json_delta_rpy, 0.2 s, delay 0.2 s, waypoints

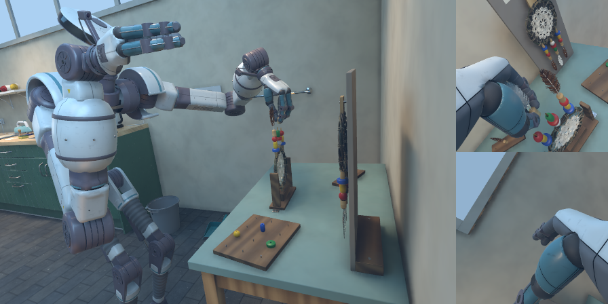R 739 -226 596, 73 68 3, 68 -72 -9, 119, tips 21 -14 152, 30 130 154, 6 130 155. L 694 315 333, 0 0 -100, -96 27 0, 1, tips 21 -46 152, 31 -73 155, 6 -62 151. Base. Camera 1161 -660 501, -58 77 -25, 81 57 -13

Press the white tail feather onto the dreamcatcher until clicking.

{"right": {"position": {"x": 0.0, "y": 0.0, "z": -0.6}, "thumb": {"thumb_x": 0.0, "thumb_y": 0.1, "thumb_z": 0.0}, "index": {"index_x": 0.0, "index_y": -0.1, "index_z": 0.0}, "middle": {"middle_x": 0.0, "middle_y": -0.1, "middle_z": 0.0}}, "left": {"position": {"x": -4.8, "y": -10.6, "z": -4.0}, "rotation": {"roll": 0.0, "pitch": 0.1, "yaw": -0.1}, "grip": 0.00, "thumb": {"thumb_x": 5.8, "thumb_y": -13.4, "thumb_z": -4.2}, "index": {"index_x": -1.3, "index_y": 14.9, "index_z": -5.4}, "middle": {"middle_x": 0.0, "middle_y": -0.5, "middle_z": -0.2}}, "base": {"forward": 0.3, "left": -0.2, "turn_left": 0.0}}
